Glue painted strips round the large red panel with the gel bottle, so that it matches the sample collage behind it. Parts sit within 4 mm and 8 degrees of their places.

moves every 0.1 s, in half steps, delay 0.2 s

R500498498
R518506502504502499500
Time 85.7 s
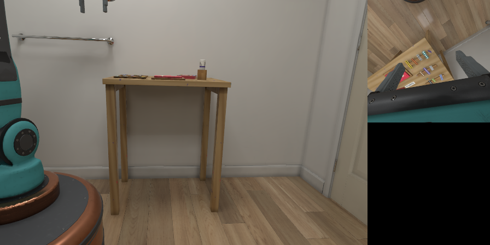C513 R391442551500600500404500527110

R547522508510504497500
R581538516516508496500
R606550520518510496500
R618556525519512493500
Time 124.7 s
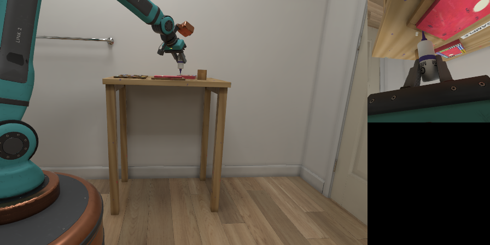C513 R496495579540569560417500555031

R498508502
R497502521
R494500543
R492498560
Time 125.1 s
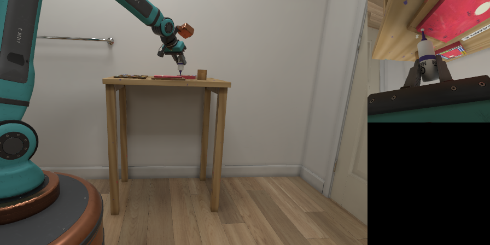C513 R496497579540569560417500555030

R491498566
R491494566
R491496566
R493496568
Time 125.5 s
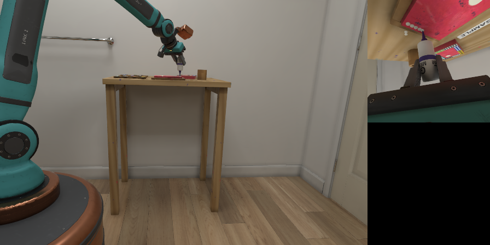C513 R495497589540570560417500555030

R488496564
R473496542
R452494518
R437494498
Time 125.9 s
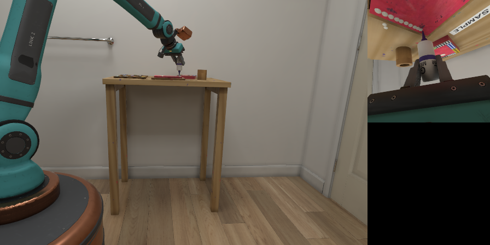C513 R494497600540570560417500555030

R432496493
R432498493
R434498493
R434498493
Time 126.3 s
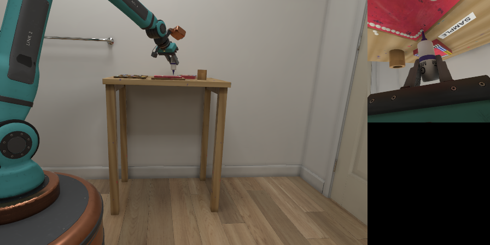C513 R486497601540569560417500555030

R432496491
R432496493
R432498493
R434496493
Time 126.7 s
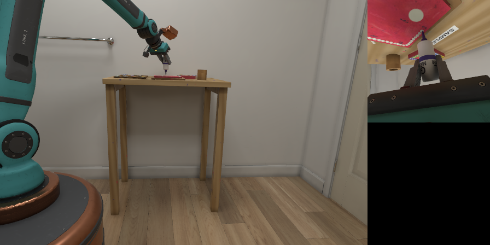C513 R473497600540569560417500555030

R438498488
R456498472
R480496452
R498498438
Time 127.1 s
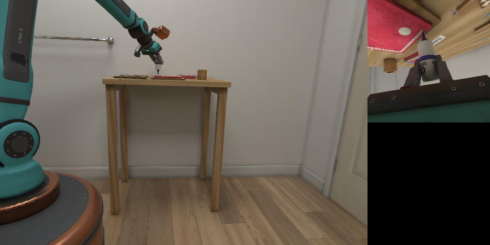C513 R464497599540569560417500555030

R505496433
R505496431
R505496431
R505496431
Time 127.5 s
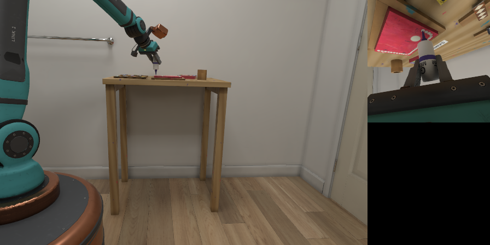C513 R462497590540569560417500555030

R509498434
R524498454
R542500478
R556498497
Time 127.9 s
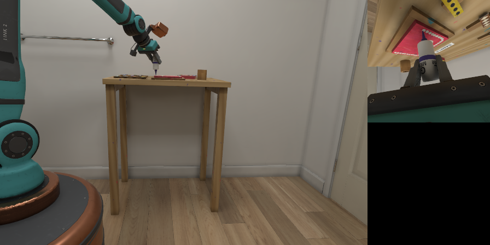C513 R463497578540569560417500555030

R561498504
R563496504
R563496504
R563496504
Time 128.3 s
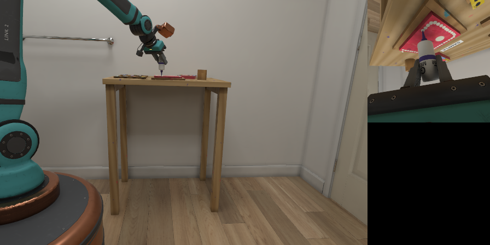C513 R471497577540570560417500555030

R561498504
R561496506
R561496504
R561496506
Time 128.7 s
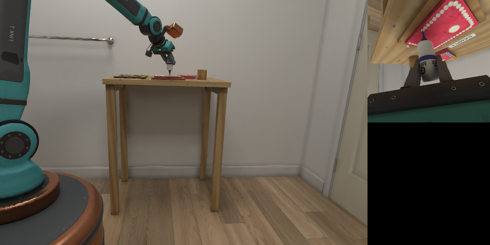C513 R483497578540570560417500555030

R559492506
R552466511
R543438521500502500500
R549420536500504500500
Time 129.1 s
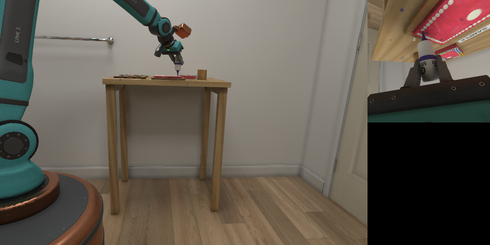C513 R494497579540570560417500555030

R561426552500506500500
R580452568500508500500
R589474575502512498500
R593490578502512498500
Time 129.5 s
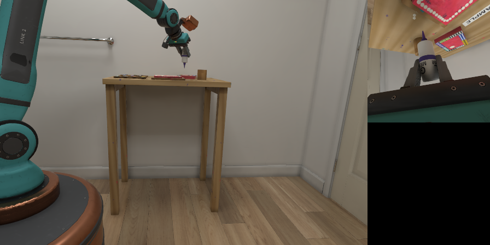C513 R503485585541570559418500557030

R593496578502512498500
R588500573502512498500
R577500564502510498500
R550498542502508498500
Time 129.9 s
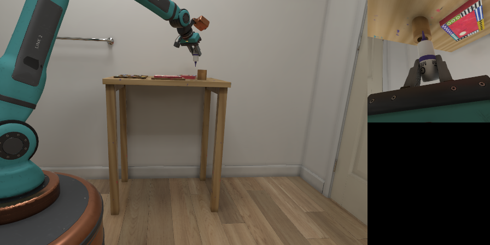C513 R519484599545570556422500562030

R523496521
hold
R498494498500500500500
R498496498
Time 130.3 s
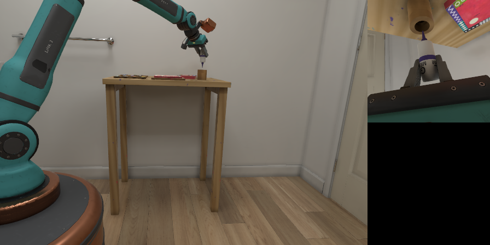C513 R528485606547569554425500566030

hold
hold
R498522498
R498548498
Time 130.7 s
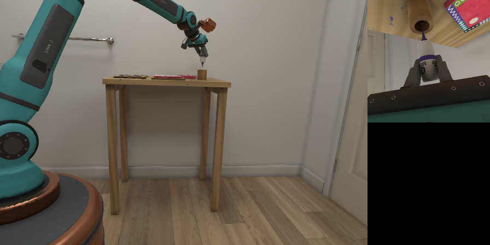C513 R528485606547570554425500566030

R498568500
R498570498
R498554498
R498540498500500500522
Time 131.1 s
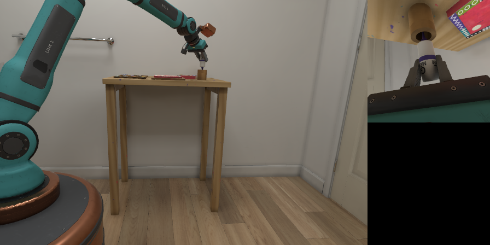C513 R528493606547569554425500566030

hold
hold
hold
R498498498
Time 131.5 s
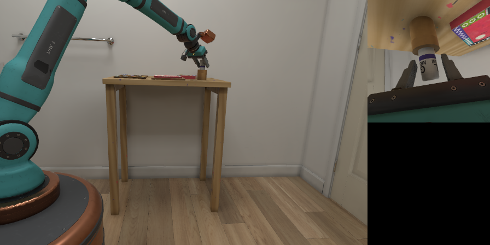C513 R528499606547569554425500566052

hold
hold
R498496498
R488492487
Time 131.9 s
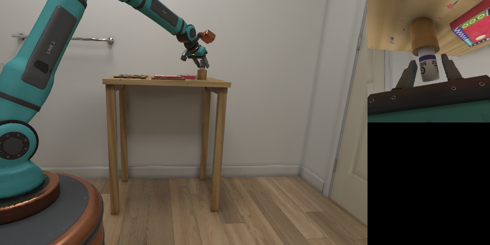C513 R528500606547570554425500566052

R470484468
R444476443500498500500
R419470424500496500500
R397474421500490500500
R380484431500482500500
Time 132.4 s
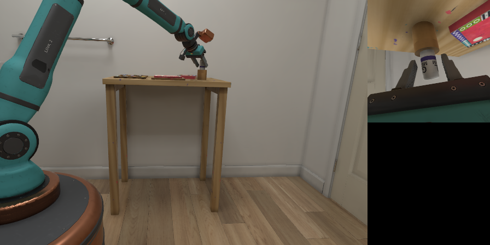C513 R524498602547569554424500566052

R370494447498476502495
R363502458496470503500
R360506464496468503495
R356508467496466503500
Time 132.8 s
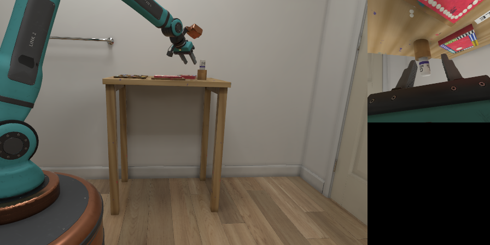C513 R505495590543569558419500559047

R354506467498466502495
R356506467498464502500
R356506467498464502495
R356506467496464503500
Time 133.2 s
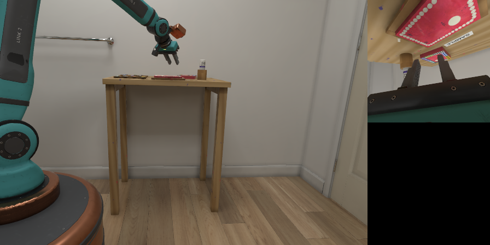C513 R482497584531571564410500543037

R354506467496466503495
R354506467498466500500
R354506467498466500500
R356506465498464500500
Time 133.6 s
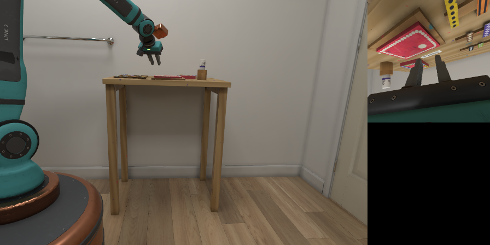C513 R458498579517572567403500524027

R360506466496466503500
R371508467496468503500
R398504475498474502497
R440502486
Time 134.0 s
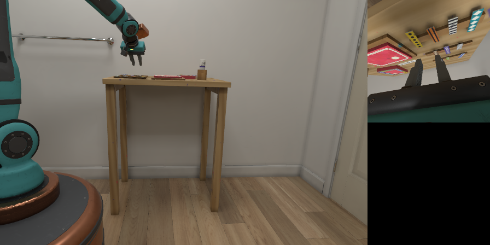C513 R434500573504573569400501505027

hold
R494498499
hold
hold
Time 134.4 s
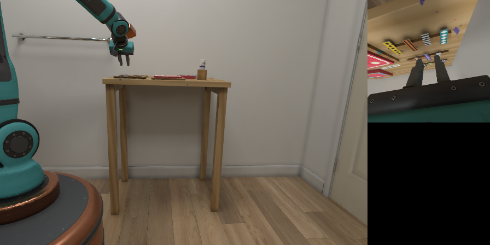C513 R421501570496573568400501494024

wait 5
R500498500
hold
hold
R498524514
R496550531
R497568535
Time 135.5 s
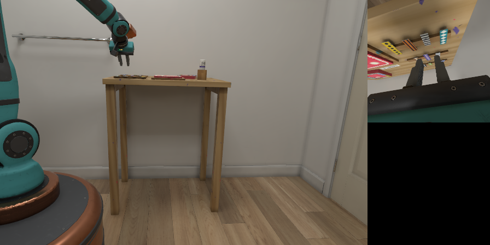C513 R421501570496573568400500493024

R497564527
R497548510
R498532502500500500500
R498518500
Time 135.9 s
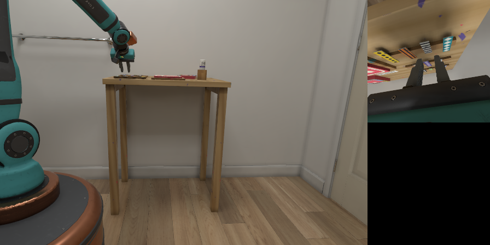C513 R421510575496573568400500493024

hold
R500502500500500500497
R500502500500500500497
R500502500498500500497
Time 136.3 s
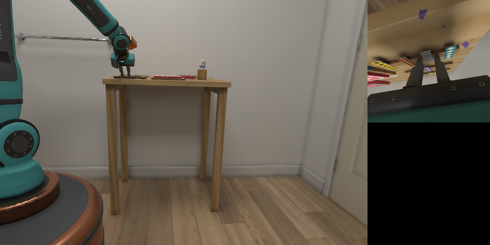C513 R421514576496573568400500493024

R500502500500500500497
R498502498500500500497
R498502498500500500497
R498502498498500500497
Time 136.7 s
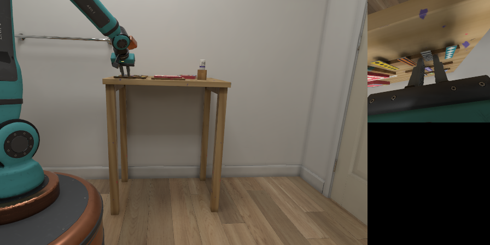C513 R421514576495573568400500493019

hold
R498502498500500500497
R498502500500500500497
R498502500500500500497
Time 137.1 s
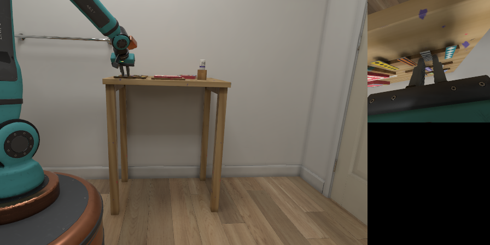C513 R421514576496573568400500494017

R498502500498500500497
R500502498498500500497
R500502498500500500497
R500502498500500500497
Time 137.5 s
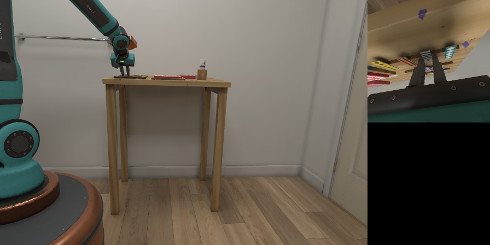C513 R421514576496573568400500494017

R500502498500500500497
R500502498498500500497
R498502498498500500497
R498502498500500500497
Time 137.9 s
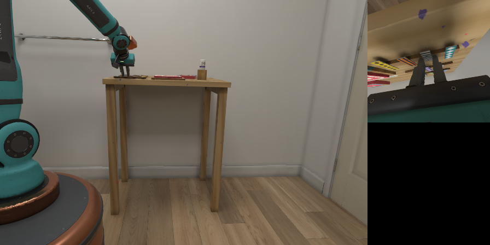C513 R421514576496573568400500494017

hold
R500502500500500500497
R500502500498500500497
R500502500498500500497
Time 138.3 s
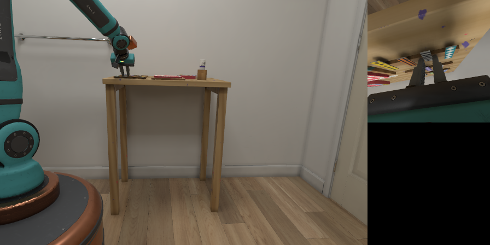C513 R421514576496573568400500494017

R500502498498498500497
hold
R500502498500500500500
hold
